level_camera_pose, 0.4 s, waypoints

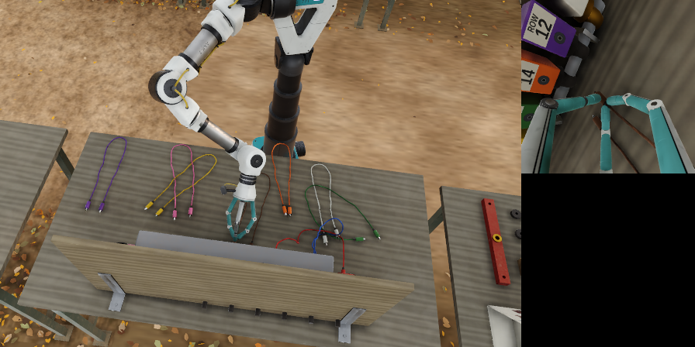R -11 1388 594, -16 71 -69, 15 71 69, 11, tips 0 -21 200, 7 0 197, -7 -1 196. Base. Camera 1426, 5 85 53, 100 -5 0
R497847399484571431515571569011t500500500i500500500m500500500 B500500500

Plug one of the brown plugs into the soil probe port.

R472832401487571430512571570015i482498493m518499493
